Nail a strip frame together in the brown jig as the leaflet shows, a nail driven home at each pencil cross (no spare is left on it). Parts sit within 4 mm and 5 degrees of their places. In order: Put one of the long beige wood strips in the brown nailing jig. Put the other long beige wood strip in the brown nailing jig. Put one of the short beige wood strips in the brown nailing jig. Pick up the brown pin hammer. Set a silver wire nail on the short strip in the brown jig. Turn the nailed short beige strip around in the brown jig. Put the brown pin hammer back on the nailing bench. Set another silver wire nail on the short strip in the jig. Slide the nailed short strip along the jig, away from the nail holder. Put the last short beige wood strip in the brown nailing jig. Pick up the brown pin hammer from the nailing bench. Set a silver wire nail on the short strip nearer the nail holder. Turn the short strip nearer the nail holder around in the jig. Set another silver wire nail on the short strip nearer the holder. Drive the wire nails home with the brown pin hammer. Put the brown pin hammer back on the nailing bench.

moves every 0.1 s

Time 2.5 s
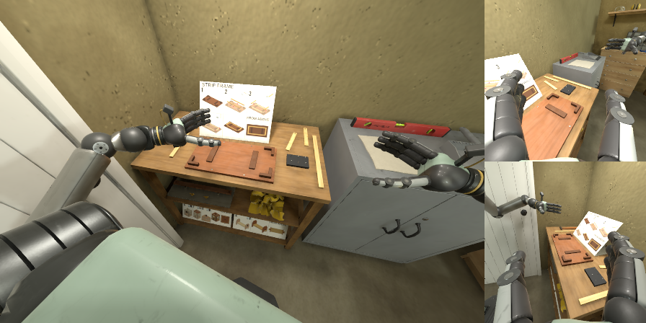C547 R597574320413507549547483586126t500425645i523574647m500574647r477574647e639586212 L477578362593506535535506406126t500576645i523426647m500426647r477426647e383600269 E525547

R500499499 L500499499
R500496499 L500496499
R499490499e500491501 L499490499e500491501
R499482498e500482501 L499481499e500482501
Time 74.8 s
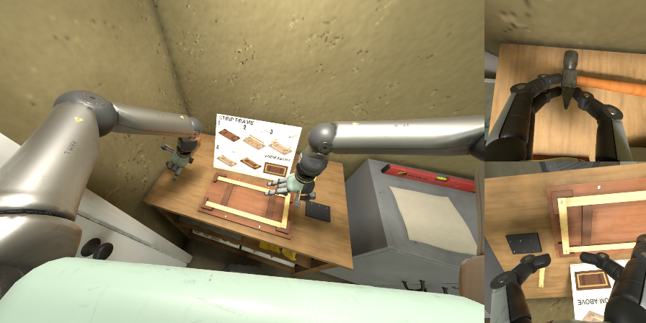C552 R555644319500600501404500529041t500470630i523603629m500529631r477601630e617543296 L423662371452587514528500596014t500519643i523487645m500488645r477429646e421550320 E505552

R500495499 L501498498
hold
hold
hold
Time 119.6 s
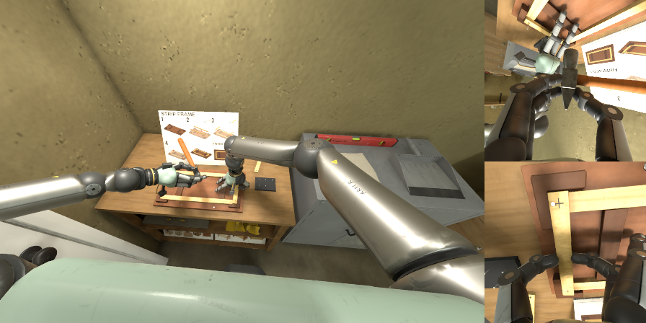C552 R497681348500600500400500508016t500482628i523597634m500516630r477597634e550574309 L457633342572550548442506581013t500519643i523487644m500488645r477442647e363555257 E505552

Ri500493505r500494505
Ri500493504r500493505
Ri500494504m500485492r500493504
Ri500493504r500496503
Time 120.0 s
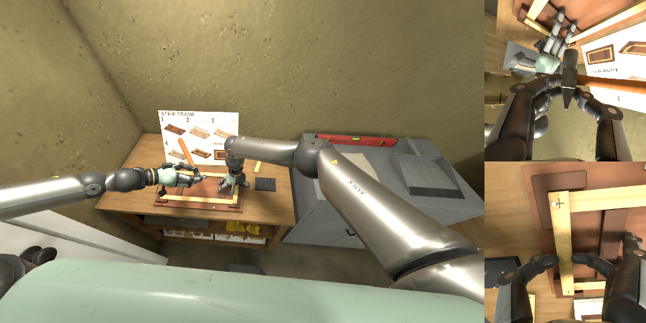C552 R497681348500600500400500508016t500482628i523589639m500516631r477590639e550574309 L457633342572550548442506581013t500519643i523487644m500488645r477442647e363555257 E505552

R502495499i500493504r500495503
R502488499r500494504
R502483499i500494504r500497501
R501480499i500494503r500498501
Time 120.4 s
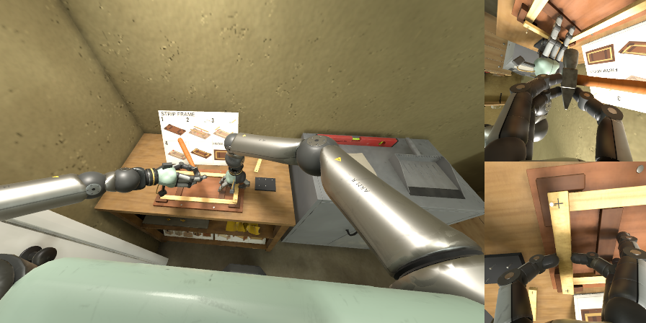C552 R497677348500600500400500508016t500482628i523583643m500516631r477585642e552572310 L457633342572550548442506581013t500519643i523487644m500488645r477442647e363555257 E505552

R501484499500496500500e501487503
R500491498500488500500i500499500r500496502
R500497498500478500500i500499500r500497502
R500499499500469500500i500498500
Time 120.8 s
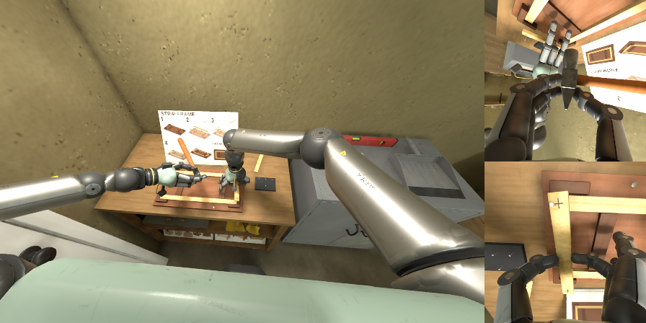C552 R497672348500600500400500491016t500482628i523580644m500516631r477582643e553567312 L457633342572550548442506581013t500519643i523487644m500488645r477442647e363555257 E505552

R501499499500460500500
R501498498500451500500
R501498499500447500500r500501499
R501499499500445500500
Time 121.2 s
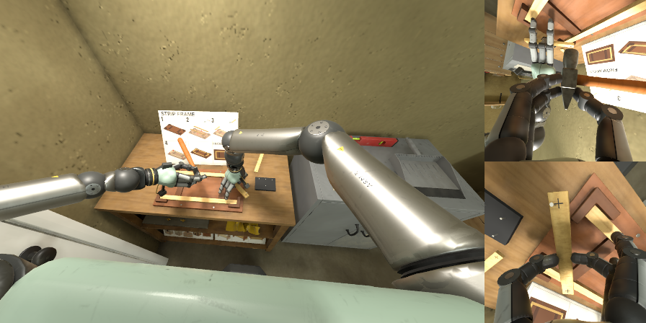C552 R497672348500600500430500429016t500482628i523577645m500516631r477582644e550562312 L457633342572550548442506581013t500519643i523487644m500488645r477442647e363555257 E505552

R501499499500446500500
R501499499500446501500r500499500e496495500
R501499498500446501500e500502500
R502499498501446500500r500497501e499501500
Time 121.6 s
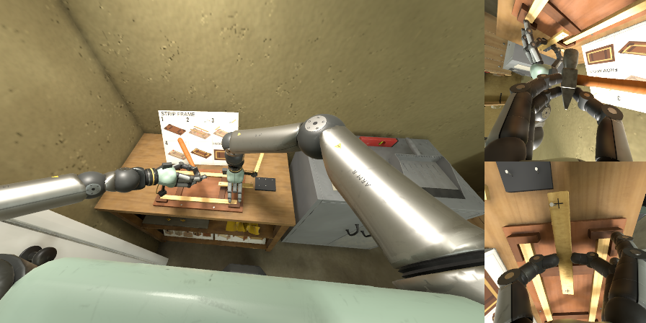C552 R497673348500600500503500400016t500482628i523577645m500516631r477582644e550559312 L457633342572550548442506581013t500519643i523487644m500488645r477442647e363555257 E505552

R502499499501445500500r500497501e498502500
R501498499500445500500e496502500
R501499498500447500500e496501500
R500499499500449500500e497500498
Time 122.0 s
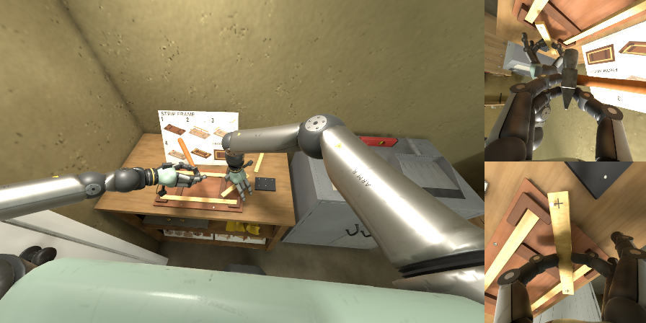C552 R497673348500600500574500433016t500482628i523577645m500516631r477579645e549559312 L457633342572550548442506581013t500519643i523487644m500488645r477442647e363555257 E505552

R501499499500455500500e497502499
R501499498500465500500e498504499
R501499498501474500500
R501499499501482500500
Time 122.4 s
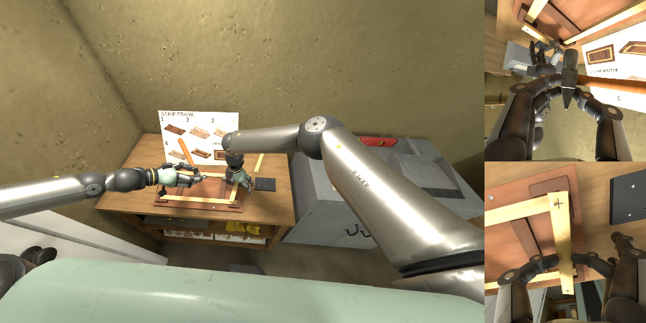C552 R497673348500600500598500482016t500482628i523577645m500516631r477579645e549559312 L457633342572550548442506581013t500519643i523487644m500488645r477442647e363555257 E505552

R501501499500489500500
R501506498500495500500e498511498
R501510498500498500500
R502510499
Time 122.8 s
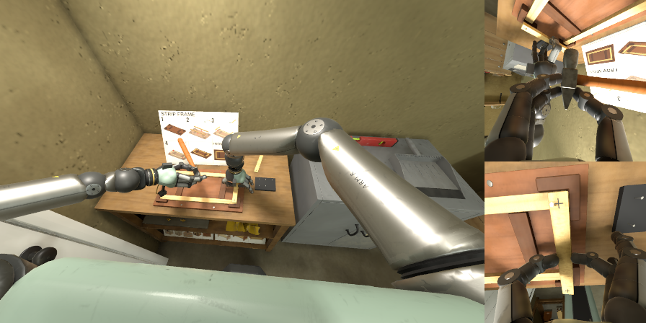C552 R497675348500600500600500493016t500482628i523577645m500516631r477579645e549562312 L457633342572550548442506581013t500519643i523487644m500488645r477442647e363555257 E505552

R502507499
hold
hold
hold
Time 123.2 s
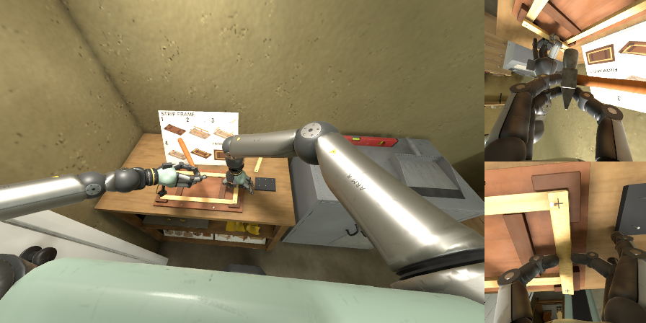C552 R498678348500600500600500493016t500482628i523577645m500516631r477579645e548563312 L457633342572550548442506581013t500519643i523487644m500488645r477442647e363555257 E505552

R500501500
R499504501
R499506500
R500506500
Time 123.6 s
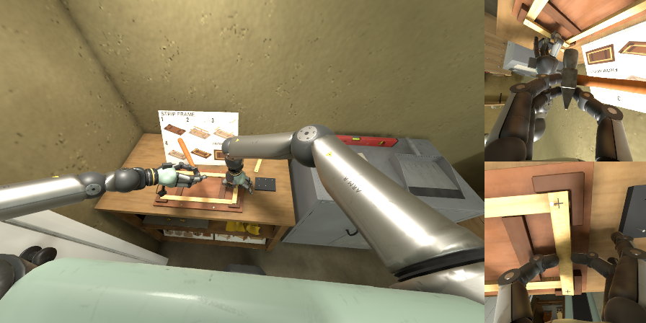C552 R497680348500600500600500493016t500482628i523577645m500516630r477579645e547565311 L457633342572550548442506581013t500519643i523487644m500488645r477442647e363555257 E505552

hold
R501501498
hold
hold
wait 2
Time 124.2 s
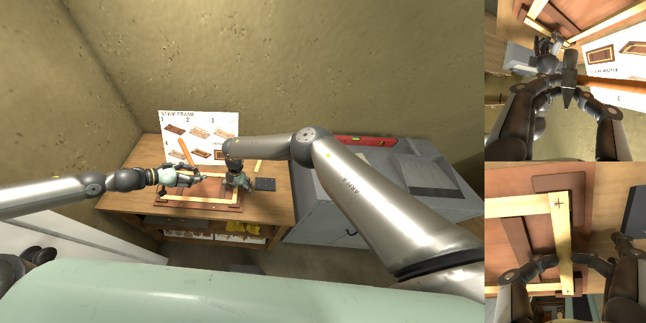C552 R497680349500600500600500493016t500482628i523577645m500516630r477579645e546566311 L457633342572550548442506581013t500519643i523487644m500488645r477442647e363555257 E505552

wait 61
Rt500504498m500492496
Rt500501500m500499500
Rt500499500m500501500
hold
Rt500498500m500501500
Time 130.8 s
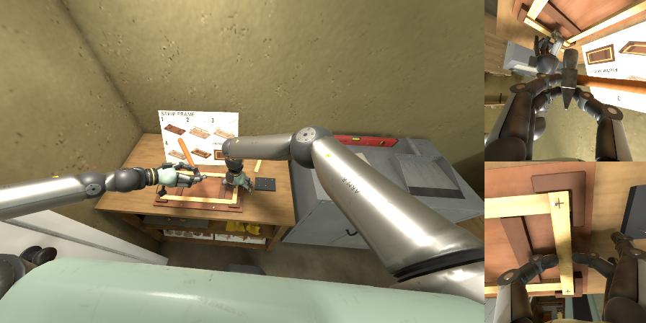C552 R497680349500600500600500493018t500481628i523577645m500517631r477579645e546566311 L457633342572550548442506581013t500519643i523487644m500488645r477442647e363555257 E505552

Rt500498500
Rt500494501i500503499m500505500r500503499
Rt500490500i500512494m500510499r500512493
Rt500488501i500518490m500512500r500517490
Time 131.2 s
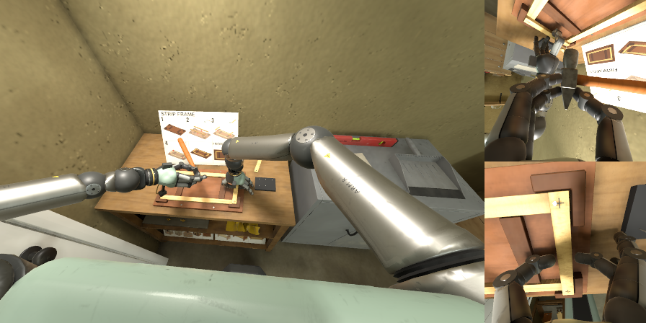C552 R497681348500600500600500493030t500475628i523584642m500523631r477585642e546566311 L457633342572550548442506581013t500519643i523487644m500488645r477442647e363555257 E505552

Rt500492501m500508500r500516490
Ri500512492r500513491
Rt500499500i500509493r500508494
Ri500507494r500505495
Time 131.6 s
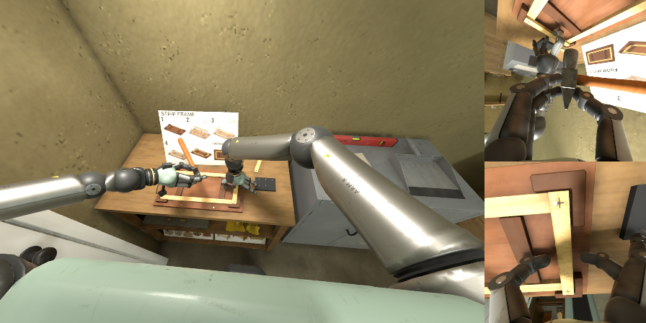C552 R497681348500600500600500493042t500469629i523599632m500529631r477600631e546566311 L457633342572550548442506581013t500519643i523487644m500488645r477442647e363555257 E505552

Rr500503497
hold
hold
R501489499t500504500m500497500
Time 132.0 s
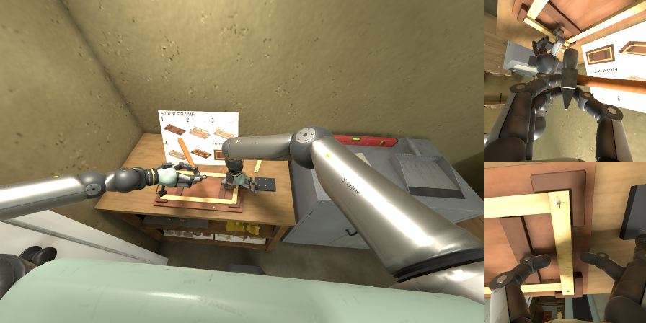C552 R497680348500600500600500493041t500469629i523602629m500529631r477602629e546566311 L457633342572550548442506581013t500519643i523487644m500488645r477442647e363555257 E505552

R504479497t500502500m500498499
R514474492t500505499i500499502m500493498r500498502
R526475486t500502500i500501500m500498500r500501500e536483508
R535477482m500497500
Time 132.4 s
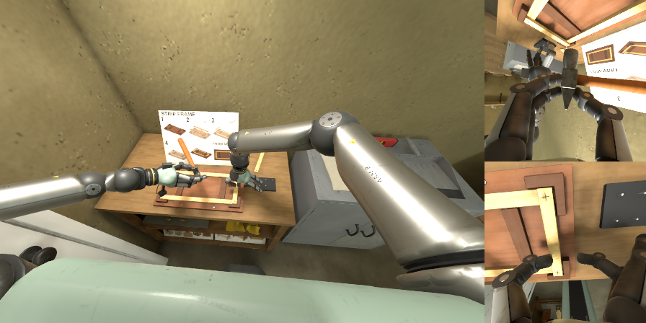C552 R504670345500600501600500493033t500473628i523603629m500524630r477602630e557558314 L457633342572550548442506581013t500519643i523487644m500488645r477442647e363555257 E505552

R539480479t500504499i500496503m500493498r500496503
R540481478t500501500i500499500m500500501r500500499
R539481478t500502499m500497499r500499500
R537481479t500500501i500502498m500503502r500503498
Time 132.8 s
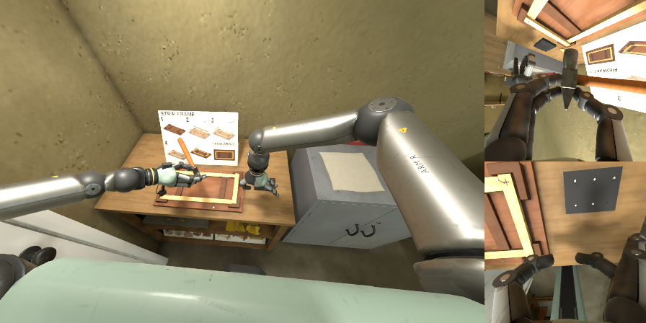C552 R521661336500600501600500493029t500475628i523598633m500522630r477601630e577550314 L457633342572550548442506581013t500519643i523487644m500488645r477442647e363555257 E505552

R534483481i500505496m500502501r500501500
R528487485r500501500
R520491489499502500500
R511496494499508500500
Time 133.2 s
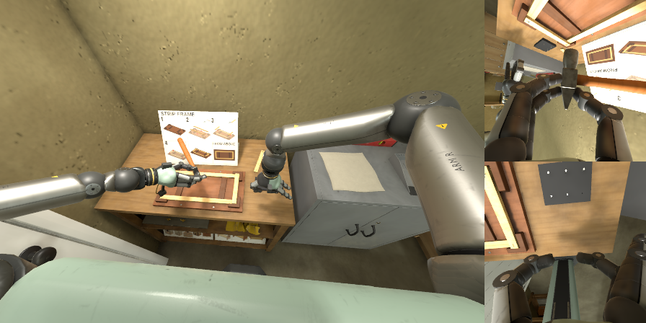C552 R531657330500600500600500490031t500475629i523601631m500524631r477603629e590545311 L456633342572550548442506581013t500519643i523487644m500488645r477442647e362555257 E505552

R503498498500516500500i500502498
R501499499500526500500
R501500498500536500500
R501500498500545500500i500502498e502510500
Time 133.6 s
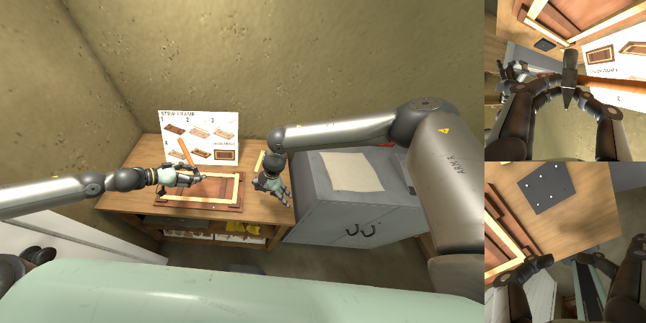C552 R531657330500600500586500449031t500474629i523601631m500524631r477602629e592548310 L456633342572550548442506581013t500519643i523487644m500488645r477442647e363555257 E505552

R501499499500551500500 Le501499504
R501499499500555500500
R501500499500554500500
R501500498500554500500i500503497
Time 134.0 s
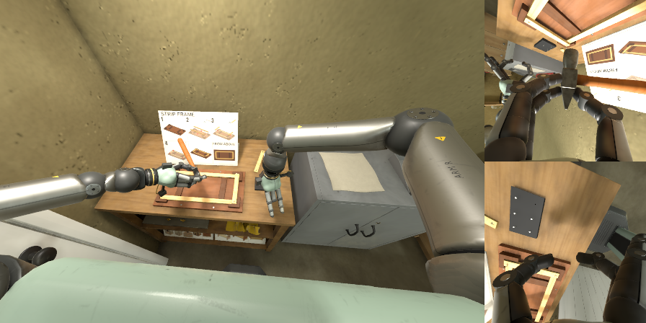C552 R531657330500600500522500403031t500474629i523601631m500524631r477602629e594553309 L456633342572550548442506581013t500519643i523487644m500488645r477442647e363555257 E505552

R500499499500555500500
R501499499500555500500e501507499
R501500498500556500500e500499500
R501499499500555500500
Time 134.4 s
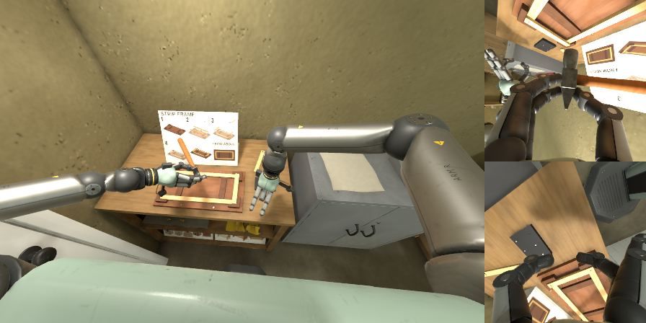C552 R531657330500600500444500417031t500474629i523601631m500524631r477602629e595556309 L456633342572550548442506581013t500519643i523487644m500488645r477442647e363555257 E505552

R501499499500554500500e498498501
R501499499500552500500
R500499499500548500500e499503500
R501500498500539500500e500499500
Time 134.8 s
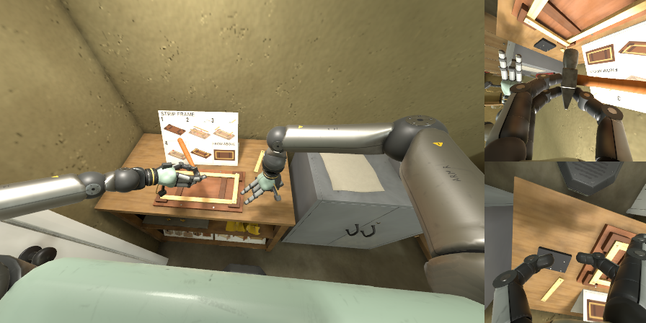C552 R531657330500600500403500478031t500474629i523601631m500524631r477602629e595557309 L456633342572550548442506581013t500519643i523487644m500488645r477442647e363555257 E505552

R501499499500531500500e498495501
R501499499500522500500
R501499499500514500500
R501500498500507500500
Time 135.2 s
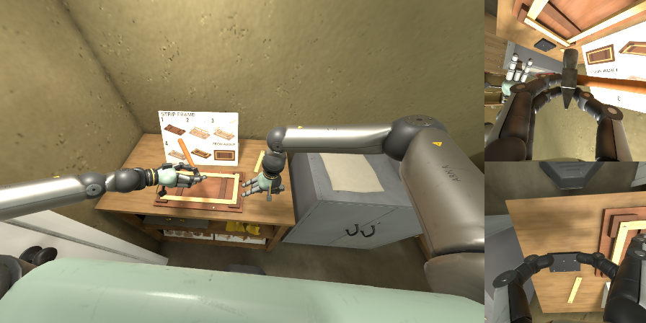C552 R531657330500600500400500507031t500474629i523601631m500524631r477602629e595557309 L456633342572550548442506581013t500519643i523487644m500488645r477442647e363555258 E505552

hold
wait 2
R500499499500500501500
R497500498500501502500
R491503496500503504500
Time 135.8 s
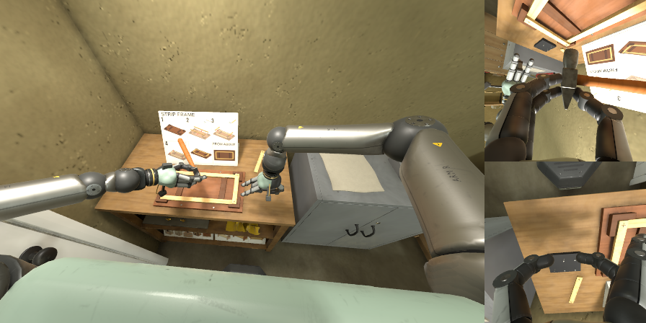C552 R530657330499600500400499508031t500474629i523601631m500524631r477602629e595558308 L456633342572550548442506581013t500519643i523487644m500488645r477442647e363555258 E505552

R484506493499505507500
R477508492498508511500
R470509491497510514500
R465509491497513516500
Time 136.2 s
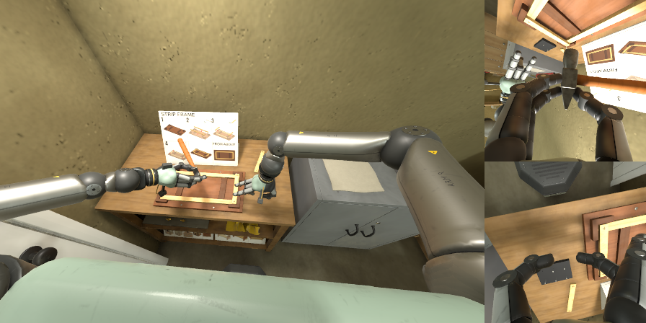C552 R520661328484599498403485519031t500474629i523601631m500524631r477602629e597564307 L456633342572550548442506581013t500519643i523487644m500488645r477442647e363555258 E505552

R461507492496516518500
R460505494495518520500e510535486
R461502497494521521500e511539482
R465500500493523522500e512539478
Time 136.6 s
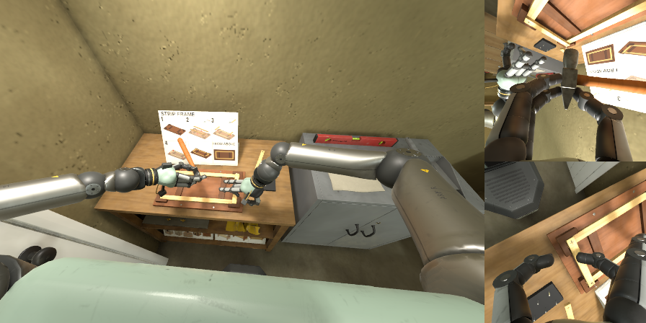C552 R502663325457590498419463546031t500474629i523601631m500524631r477602629e600578301 L456633342572550548442506581013t500519643i523487644m500488645r477442647e363554257 E505552

R469498505492526523500e512538475
R476497511492528522500e512538472
R483496516491530522500e512537468
R494497520490531521500e512535465
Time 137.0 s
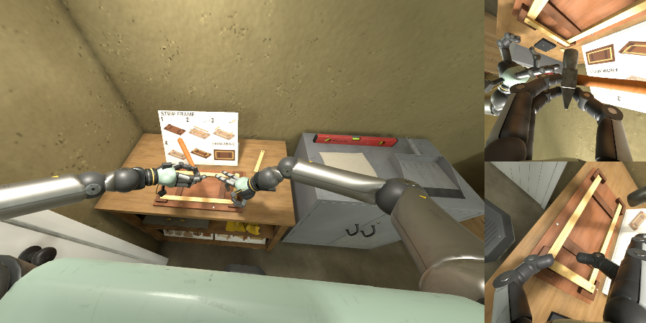C552 R490661331432573511459451577031t500474629i523601631m500524631r477602629e605593290 L456633342572550548442506581013t500519643i523487644m500488645r477442647e363555257 E505552

R505499523490532520500e512533463
R515502525490532519500e512530461
R525505525491532517500e511526461
R533508524492531515500e511522461
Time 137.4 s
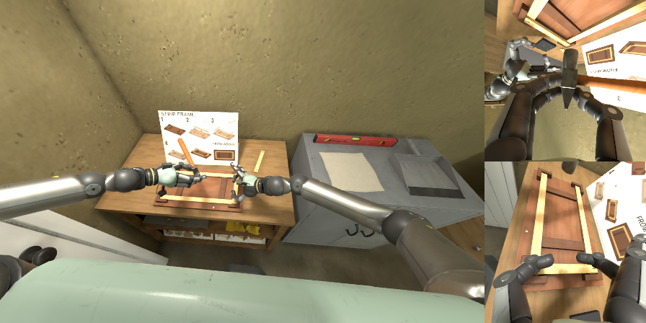C552 R495662342425556535513461591031t500474629i523601631m500524631r477602629e610606274 L456633342572550548442506581013t500519643i523487644m500488645r477442647e363555258 E505552

R540510521492530514500e510519462
R544512518493528512500e509516463
R546513514494526510500e507512466
R546513510495524509500e507509469
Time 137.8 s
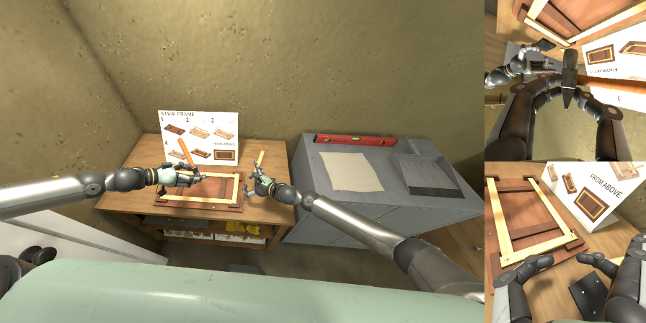C552 R513667351435549558555477580031t500474629i523601631m500524631r477602629e614613259 L456633342572550548442506581013t500519643i523487644m500488645r477442647e362555258 E505552

R544512507496521508500e506507473
R540510504497518506500e505505477
R533508502498514504500e503503482
R525506500498510503500e502503486
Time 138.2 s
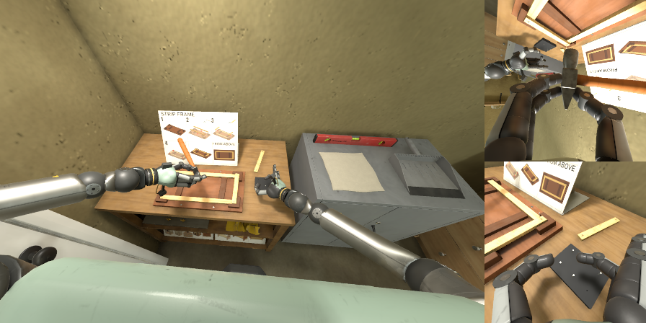C552 R530672354448547571576487564031t500474629i523601631m500524631r477602629e617614248 L456633342572550548442506581013t500519643i523487644m500488645r477442647e362555258 E505552

R518504500499507502500e501502491
R509502499500504501500
R503500499
hold
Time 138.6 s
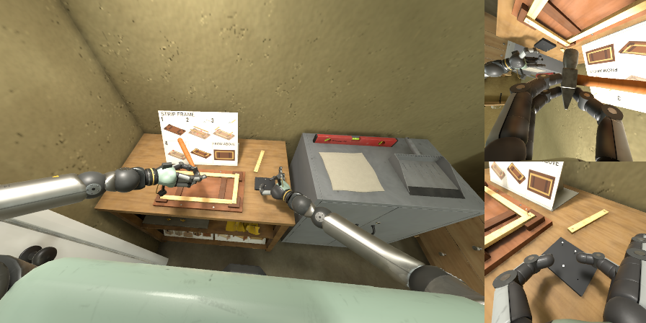C552 R535673355452547574580489559031t500474629i523601631m500524631r477602629e617615246 L456633342572550548442506581013t500519643i523487644m500488645r477442647e362555258 E505552

hold
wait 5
R500503499t500503500i500502498m500497500
R500506500t500505500m500495500
R500508499m500495500
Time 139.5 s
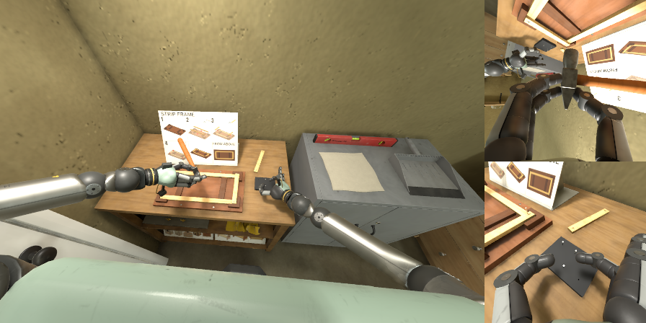C552 R535674355452547574580489559027t500476629i523600631m500522631r477602629e617616246 L456633342572550548442506581013t500519643i523487644m500488645r477442647e362555258 E505552

R500507499t500504500m500495500
R500504499t500503500m500495500
Rt500503500
Rt500503500
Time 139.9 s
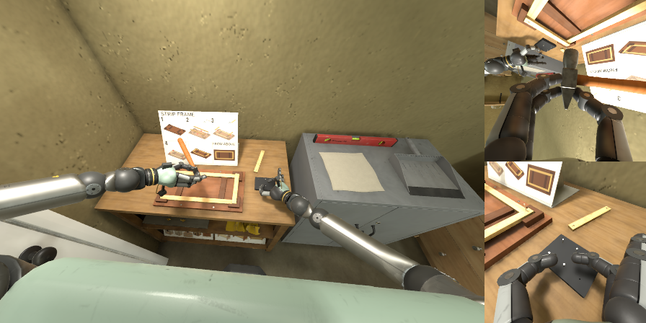C552 R535676355452547574580489559017t500480629i523600632m500516631r477602629e616616246 L456633342572550548442506581013t500519643i523487644m500488645r477442647e362555258 E505552

Rt500500499m500498499
Rt500500499m500499500
hold
Rt500503499i500502498m500496498r500499501
Rt500501500i500503497m500501500r500500499
Rt500502500i500504496m500501500
Ri500504496m500502501
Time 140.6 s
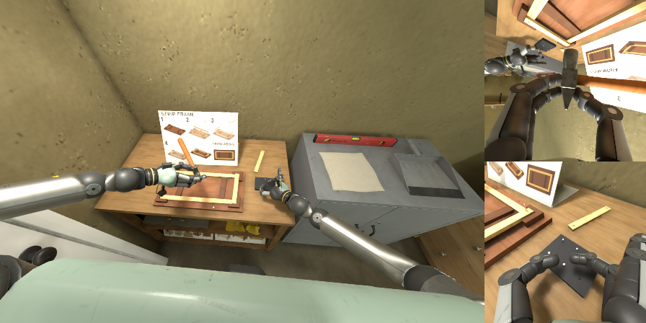C552 R535676355452547574580489559014t500482629i523599632m500514630r477600631e616616246 L456633342572550548442506581013t500519643i523487644m500488645r477442647e362555258 E505552

Ri500503498r500504496
R501500499r500504496
R501505498i500504497r500504496
R501511497500500501500i500502498r500504496
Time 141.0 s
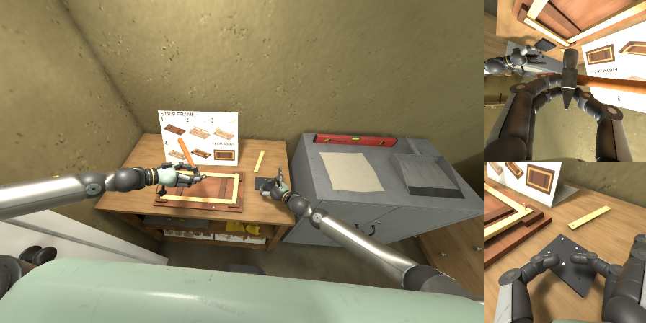C552 R535677355452547574580489559014t500483629i523602630m500515630r477599632e615617246 L456633342572550548442506581013t500519643i523487644m500488645r477442647e362555258 E505552

R501512497r500504496
R501509498r500504496
R500506499i500502498
R500505499
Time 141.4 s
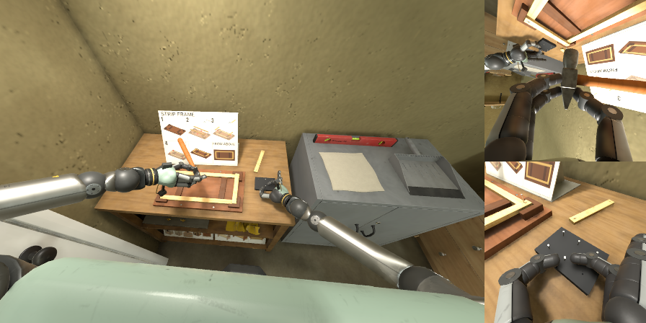C552 R535682354451546574580490559014t500483629i523600631m500515630r477599633e613618245 L456633342572550548442506581013t500519643i523487644m500488645r477442647e362555258 E505552

R501503499
Rr500504496
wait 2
R501499500
Rr500504496
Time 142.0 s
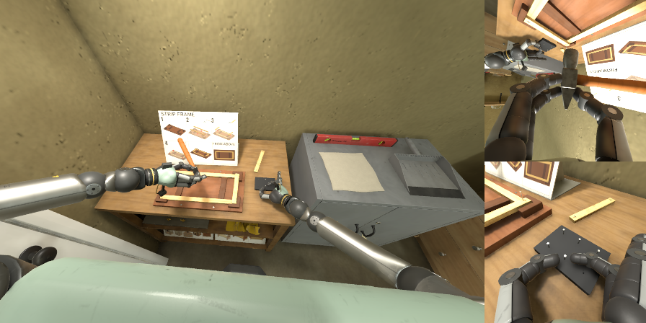C552 R535683354452546574580490559014t500483629i523601631m500515630r477598633e613618246 L456633342572550548442506581013t500519643i523487644m500488645r477442647e362555258 E505552

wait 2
Rt500503500i500502498m500497500
Rt500505500m500495500
hold
Rt500504500m500495500
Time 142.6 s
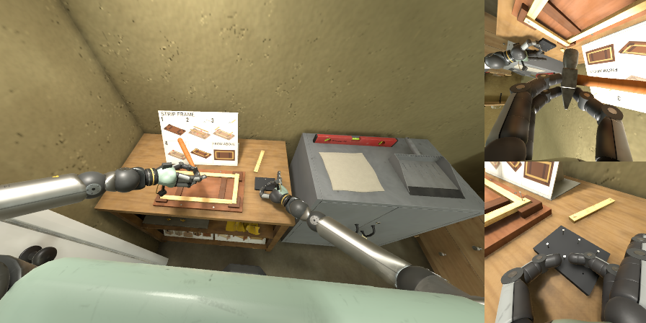C552 R535683355452546574580490559007t500486629i523600631m500511630r477598633e613618246 L456633342572550548442506581013t500519643i523487644m500488645r477442647e362555258 E505552

Rt500504500m500495500
Rm500495500
Rt500504500m500495500
Rt500504500m500497500
